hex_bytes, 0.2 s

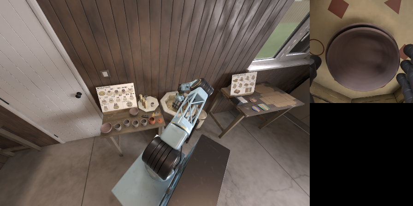R 313 991 935, 1 100 1, -74 1 -68, 145, tips 0 -85 176, 30 82 178, 0 83 178, -30 82 178. Base. Head -52 46. Camera 1032, 0 72 69, 100 0 0

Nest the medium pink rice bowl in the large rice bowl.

7F480A79A8008008000EE80080D7FF8008008008007F37FF800800800800800800800800
